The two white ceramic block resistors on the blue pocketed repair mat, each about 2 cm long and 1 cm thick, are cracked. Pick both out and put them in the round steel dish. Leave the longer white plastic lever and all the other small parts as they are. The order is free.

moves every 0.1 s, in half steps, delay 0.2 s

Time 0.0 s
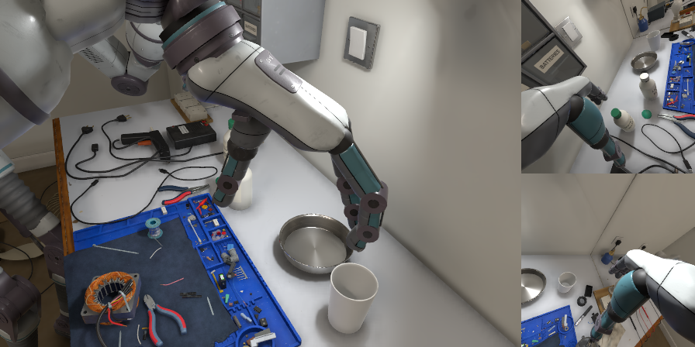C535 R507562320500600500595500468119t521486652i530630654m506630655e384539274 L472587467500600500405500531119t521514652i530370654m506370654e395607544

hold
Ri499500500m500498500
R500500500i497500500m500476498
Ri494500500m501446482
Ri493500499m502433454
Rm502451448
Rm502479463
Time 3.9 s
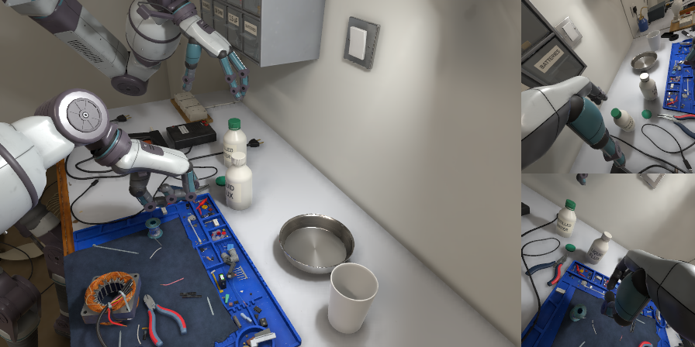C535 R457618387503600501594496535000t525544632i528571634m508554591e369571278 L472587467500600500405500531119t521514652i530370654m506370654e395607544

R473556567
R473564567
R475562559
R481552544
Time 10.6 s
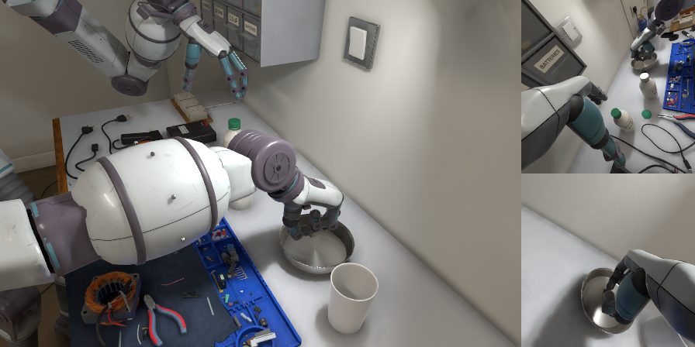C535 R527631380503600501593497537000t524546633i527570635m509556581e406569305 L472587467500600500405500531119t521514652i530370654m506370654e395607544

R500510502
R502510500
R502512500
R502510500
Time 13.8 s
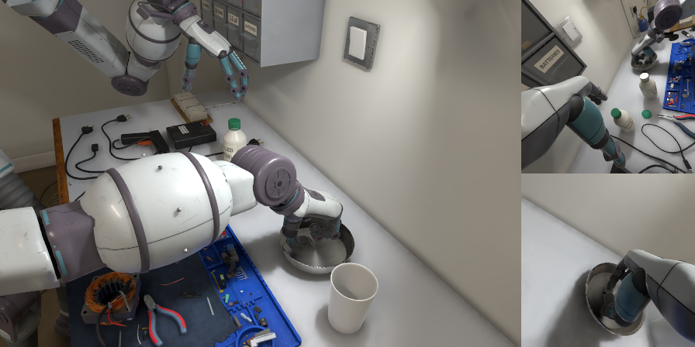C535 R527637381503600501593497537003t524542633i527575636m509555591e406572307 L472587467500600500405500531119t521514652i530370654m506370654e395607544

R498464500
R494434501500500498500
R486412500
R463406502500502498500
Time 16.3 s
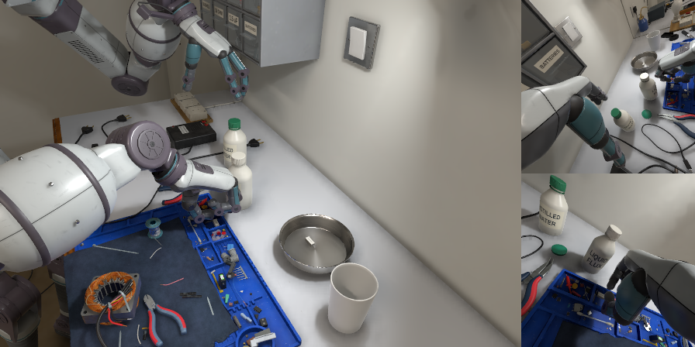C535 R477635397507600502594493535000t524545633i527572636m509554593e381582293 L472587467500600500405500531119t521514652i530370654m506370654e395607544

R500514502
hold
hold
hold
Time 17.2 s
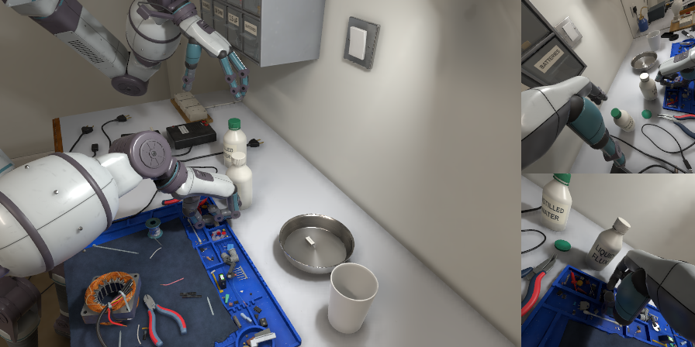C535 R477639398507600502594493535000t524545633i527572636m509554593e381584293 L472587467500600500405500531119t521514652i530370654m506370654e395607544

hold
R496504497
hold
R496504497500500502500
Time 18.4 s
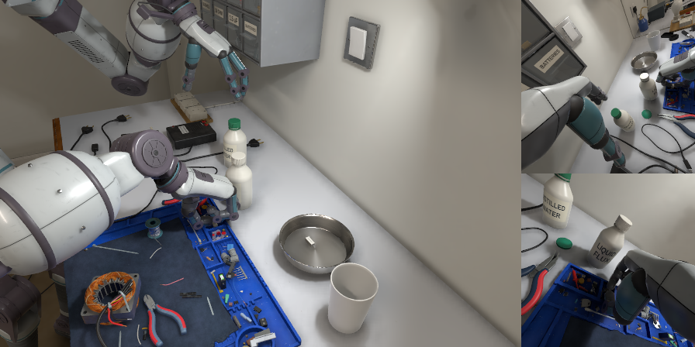C535 R476640398503600501594497535000t524546633i527572636m509554593e382583294 L472587467500600500405500531119t521514652i530370654m506370654e395607544

R500502500t500497501
hold
hold
Ri500501500
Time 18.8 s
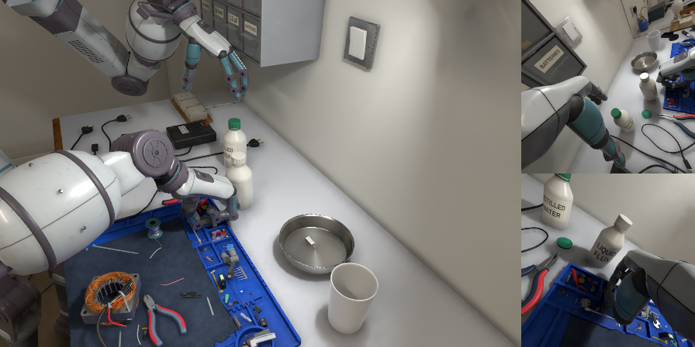C535 R475640397502600501594498535000t524545633i527572635m509554593e382583294 L472587467500600500405500531119t521514652i530370654m506370654e395607544

Rt500501501i500498500
Rt500504500i501495500
hold
Rt500500499i500499500
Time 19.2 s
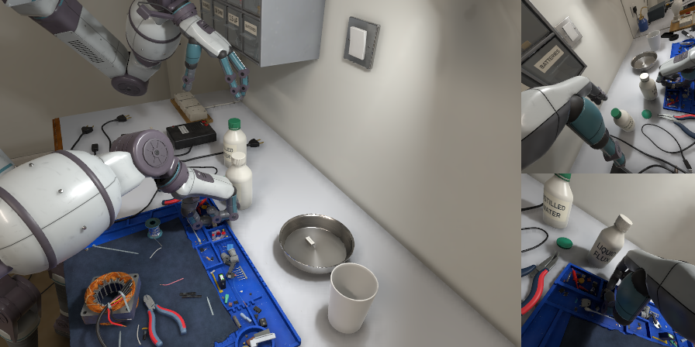C535 R475640398502600501594498535000t524546633i527570636m509554593e382583294 L472587467500600500405500531119t521514652i530370654m506370654e395607544

Rt500502499i500498498m500500499
Rt501503498i501497497m500499496
Ri501497498
Ri501496498m500500496
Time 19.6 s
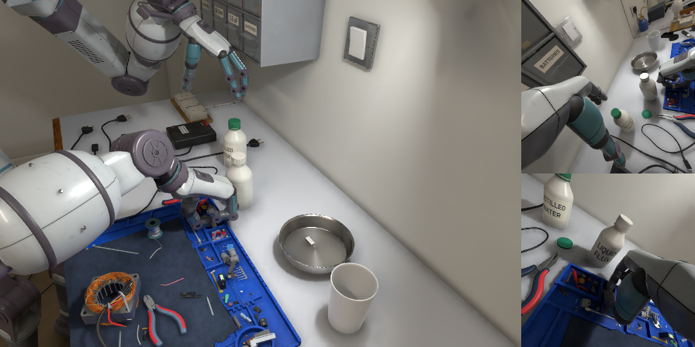C535 R475640398502600501594498535000t524546633i527570636m509554592e382583294 L472587467500600500405500531119t521514652i530370654m506370654e395607544

Rm500500496
hold
Rm500500496
hold
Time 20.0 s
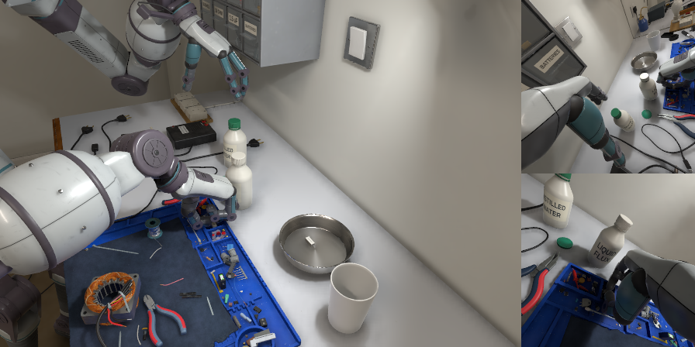C535 R475640398502600501594498535000t524546633i528570636m509554586e382583294 L472587467500600500405500531119t521514652i530370654m506370654e395607544

Rm500500496
R500500500
R500494500m500501498
R502486498
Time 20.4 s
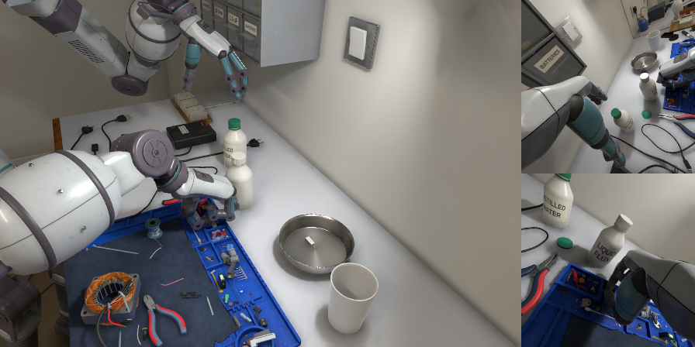C535 R475640398502600501594498535000t524546633i528570636m509554582e382583294 L472587467500600500405500531119t521514652i530370654m506370654e395607544

R503470496
R505454495
R519436485
R537424471
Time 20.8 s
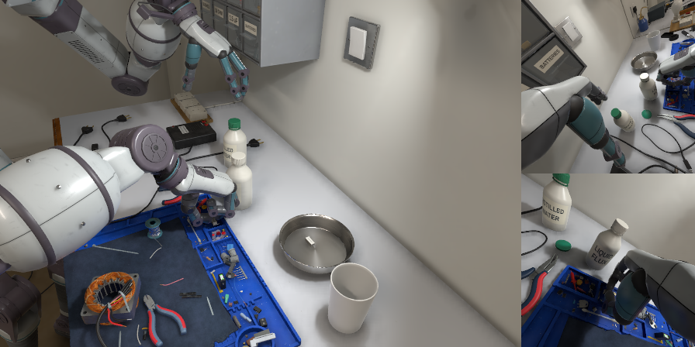C535 R476635397502600501594497535000t524546633i528570636m509555581e383581292 L472587467500600500405500531119t521514652i530370654m506370654e395607544

R563426457
R580440452
R593458450
R599470449
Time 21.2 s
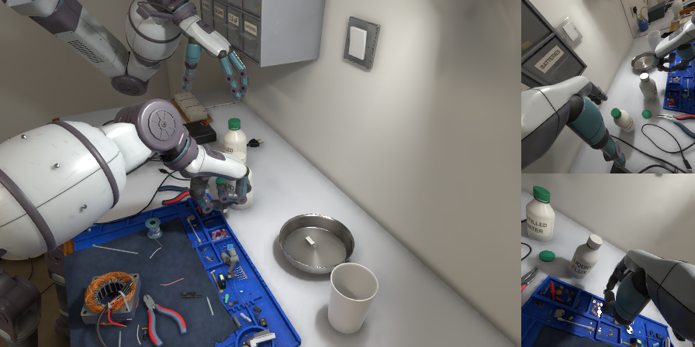C535 R487621389502600501594498535000t524546633i528570636m509555581e388571290 L472587467500600501405500531119t521514652i530370654m506370654e395607544

R605484450
R607492452
R608504458
R609514462
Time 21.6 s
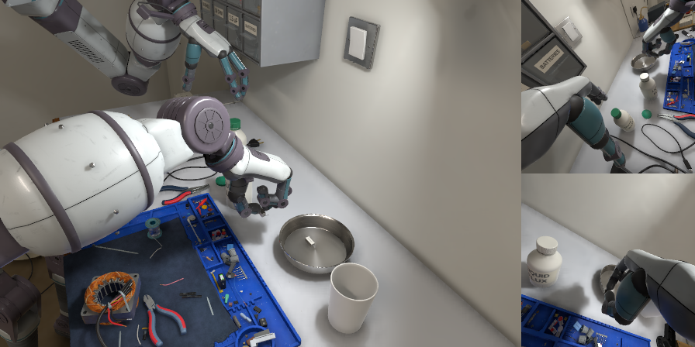C535 R507617379502600501594498535000t524546633i528570636m509555581e396565292 L472587467500600501405500531119t521514652i530370654m506370654e395607544

R600530471
R584546483
R556556495
R528552502
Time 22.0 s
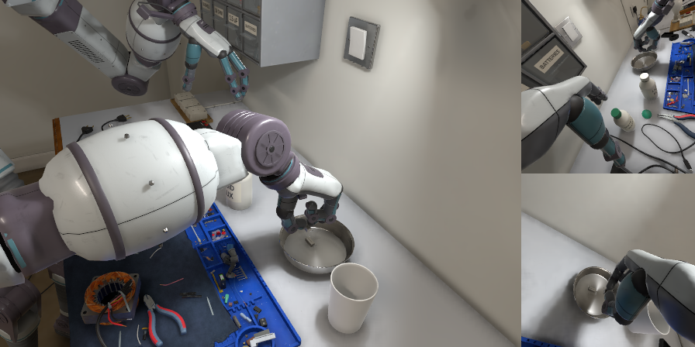C535 R527622373501600501594499535000t524546633i528570636m509555581e405564300 L472587467500600501405500531119t521514652i530370654m506370654e395607544

R506536503
R498518502
R498504500
hold
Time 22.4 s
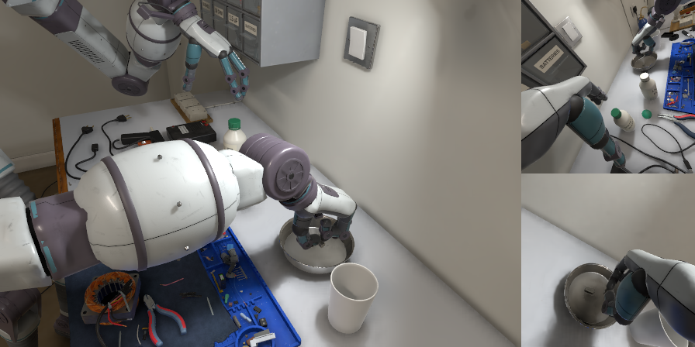C535 R530629373502600501594498535000t524546633i528570636m509555581e407566304 L472587467500600501405500531119t521514652i530370654m506370654e395607544

hold
R500502500
R500506500e497510504
R500510502
R500512502
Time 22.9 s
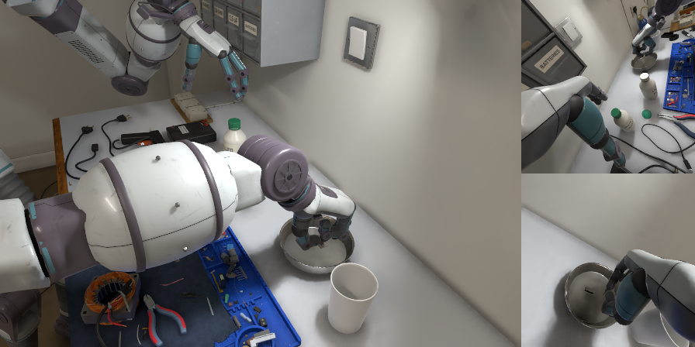C535 R530630373502600501594498535000t524546633i528570636m509555581e407567304 L472587467500600500405500531119t521514652i530370654m506370654e395607544

R500510502
R500512502
R497514504
R500512502
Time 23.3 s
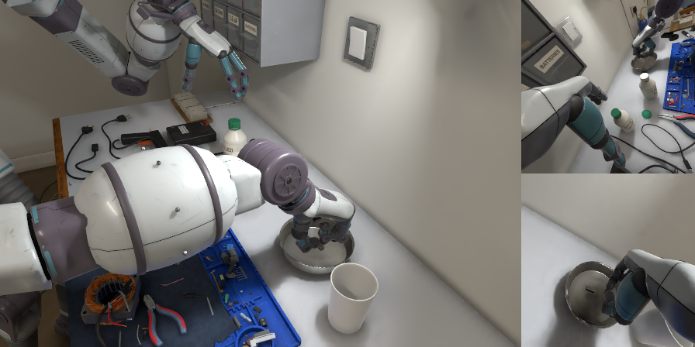C535 R530632373502600501594498534000t524546633i528570636m509555581e407568305 L472587467500600500405500531119t521514652i530370654m506370654e395607544

R500512502
R500512502
R497514504
R500512502
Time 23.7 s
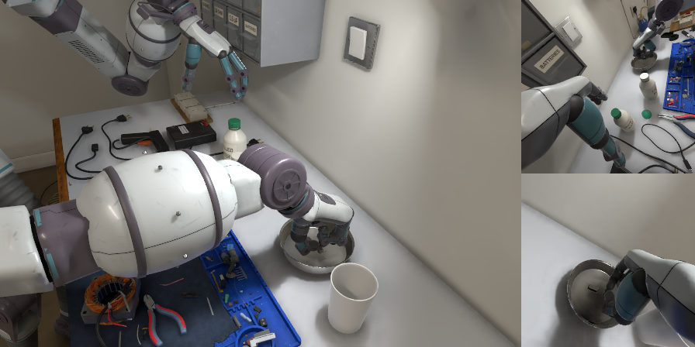C535 R530634374502600501594498535000t524546633i528570636m509555581e406569306 L472587467500600500405500531119t521514652i530370654m506370654e395607544

R500510502
R500508500
R500506500
hold
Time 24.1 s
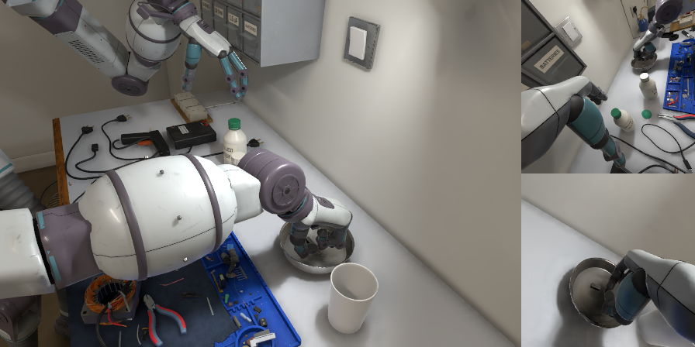C535 R530637374502600501594498535000t524546633i528570636m509555581e406570306 L472587467500600500405500531119t521514652i530370654m506370654e395607544

R500504500
R500506500
hold
R500500500
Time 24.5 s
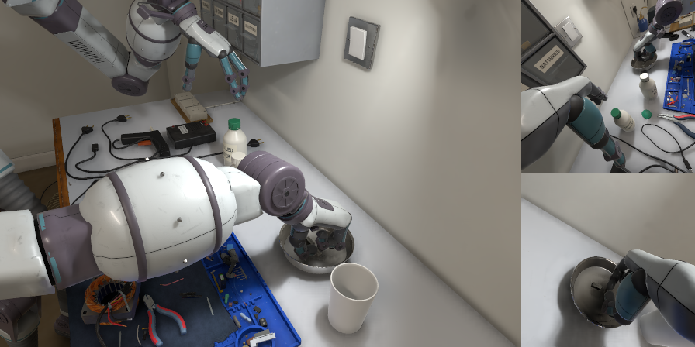C535 R530637374502600501594497535000t524546633i528570636m509555581e406571306 L472587467500600500405500531119t521514652i530370654m506370654e395607544

hold
hold
hold
hold
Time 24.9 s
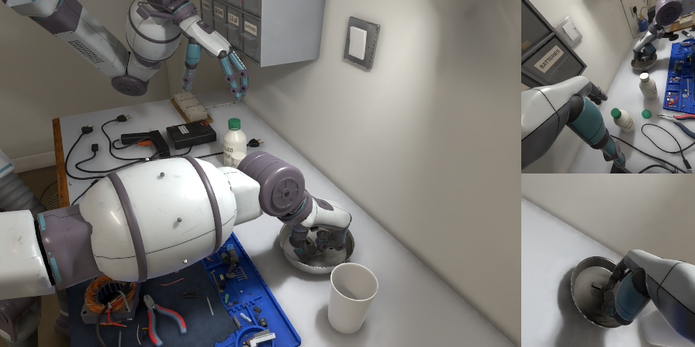C535 R530637374502600501594498535000t524546633i528570636m509555581e406571306 L472587467500600500405500531119t521514652i530370654m506370654e395607544

hold
Rt502503499i500497499
Rt501501500i500499500
Rt500499500i500501500
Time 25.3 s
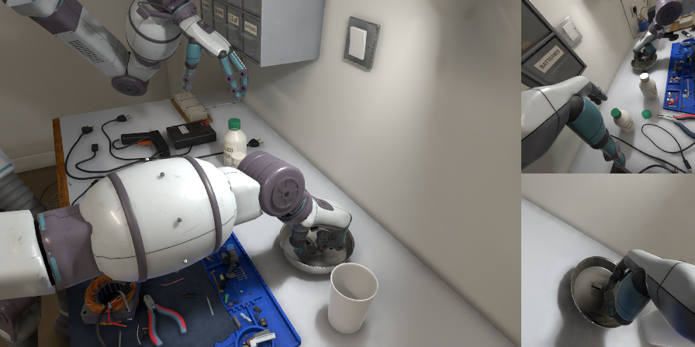C535 R530637374502600501594498535000t524546633i528570636m509555581e406571306 L472587467500600500405500531119t521514652i530370654m506370654e395607544

hold
Rt500499500i500502500
Rt500496500i500504500m500499504
Ri499504500m500500507
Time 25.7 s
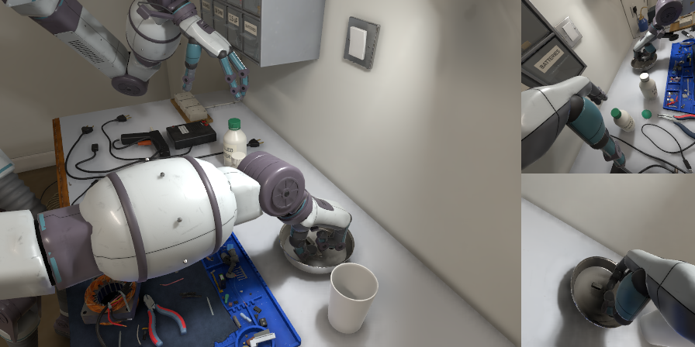C535 R530637374502600501594498535000t524545633i528570636m509555581e406571306 L472587467500600500405500531119t521514652i530370654m506370654e395607544

Rm500500508
Rm500500507
hold
Rm500500503
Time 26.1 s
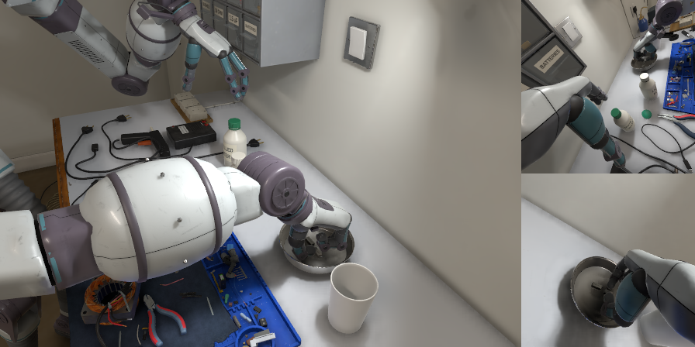C535 R530637374502600501594498535002t524542633i527574636m509554588e406571306 L472587467500600500405500531119t521514652i530370654m506370654e395607544

hold
R500498500
R500482498
R498462498
R497438495
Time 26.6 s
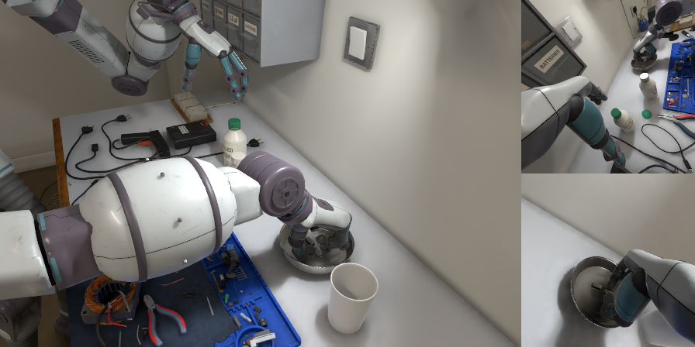C535 R530637374502600501594498535003t524541633i527575636m509554593e406570306 L472587467500600500405500531119t521514652i530370654m506370654e395607544

R493424493t500499500i500501500
R490410484t500496500i500505499
R483406477t500492500i499508499
R476408470t500490502i499510500
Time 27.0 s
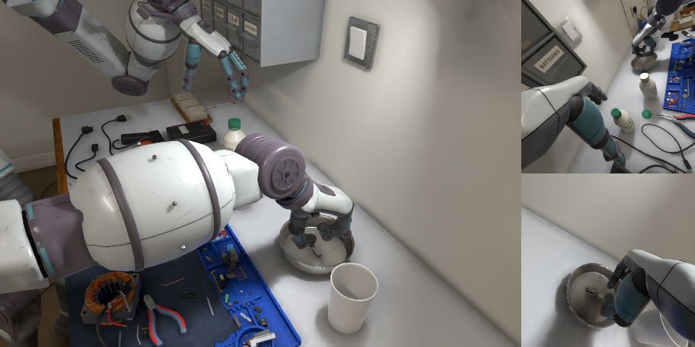C535 R529624373503600501594497534004t524541633i527575636m509554593e406564301 L472587467500600500405500531119t521514652i530370654m506370654e395607544

R470412459t500490501i498511500
R465424454t500490502i498511501
R463436450t500492501
R465456452
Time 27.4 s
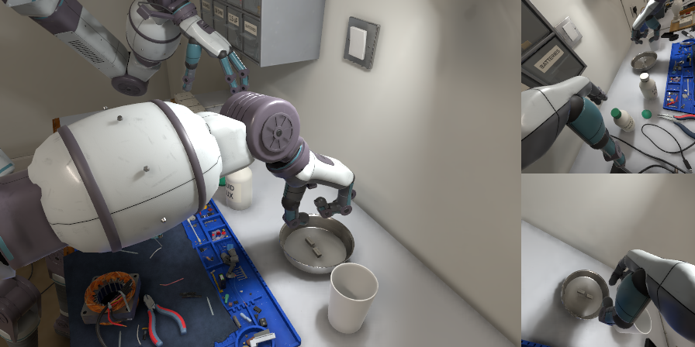C535 R524606366503600501594497534021t524530634i525588635m509554593e402556292 L472587467500600500405500531119t521514652i530370654m506370654e395607544

R472468459t500498500
R484484475
hold
hold
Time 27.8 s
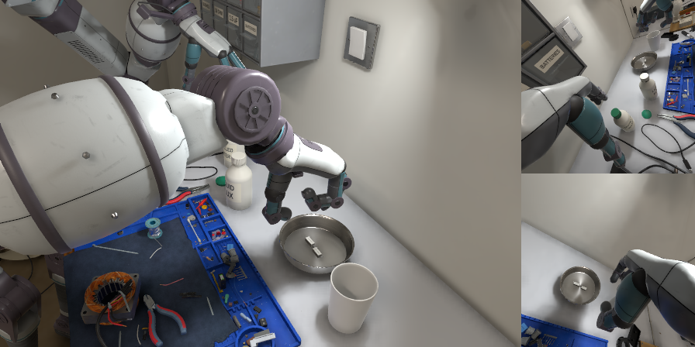C535 R517598358503600501594497534030t524523635i524593636m509554593e396552285 L472587467500600500405500531119t521514652i530370654m506370654e395607544

hold
hold
R498500500
hold
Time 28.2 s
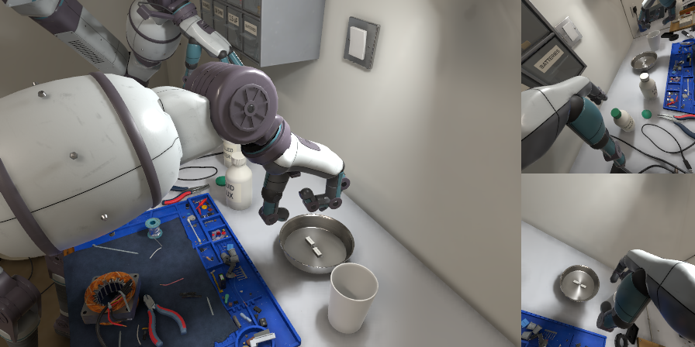C535 R517597357502600501594498534030t524523635i524593636m509554593e396552285 L472587467500600500405500531119t521514652i530370654m506370654e395607544

hold
hold
hold
hold
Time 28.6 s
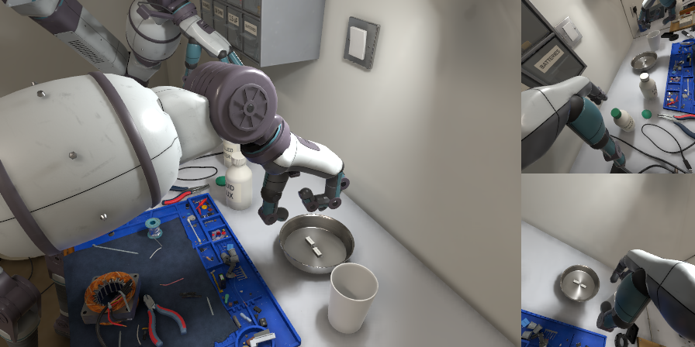C535 R517597357502600501594498534030t524523635i524593636m509554593e396552285 L472587467500600500405500531119t521514652i530370654m506370654e395607544

hold
hold
hold
hold
